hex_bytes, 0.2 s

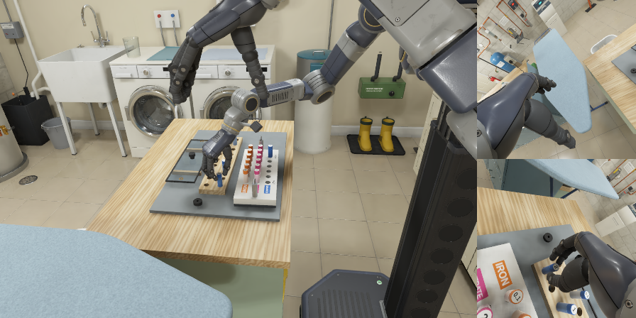R -85 551 856, 0 100 0, -86 0 -51, 21, tips 14 29 124, 24 65 125, 6 65 126, -10 40 66, -21 39 60. L -31 155 464, 0 100 0, 99 0 -15, 96, tips 15 12 123, 21 -106 124, 4 -106 125, -13 -107 122, -28 -104 102. Base. Camera 627, -2 50 86, 100 5 0

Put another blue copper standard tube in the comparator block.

800800800800800800E0480B8407FF8007C080080D7CA800800800800800800800800800800800800800000800800800800800800800800800800800800800800800800800800
